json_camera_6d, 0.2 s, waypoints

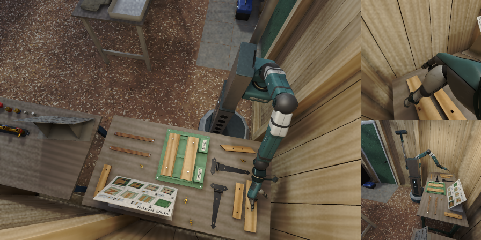R 442 469 1084, 44 83 35, -82 53 -21, 70, tips 15 -12 123, 15 101 125, 7 44 74. Base. Camera 2198, -1 -38 -92
{"arm": {"position": [0.442, 0.469, 1.084], "rotation": [0.360, 0.196, -0.912, -0.822, 0.530, -0.210], "gripper": 0.070, "thumb": [0.015, -0.012, 0.123], "index": [0.015, 0.101, 0.125], "middle": [0.007, 0.044, 0.074]}, "base": [0.000, 0.000, 0.000]}

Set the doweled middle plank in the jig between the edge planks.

{"arm": {"position": [0.442, 0.471, 1.088], "rotation": [0.360, 0.196, -0.912, -0.822, 0.530, -0.210], "gripper": 0.067, "thumb": [0.015, -0.007, 0.124], "index": [0.015, 0.101, 0.124], "middle": [0.007, 0.044, 0.074]}, "base": [0.000, 0.000, 0.000]}
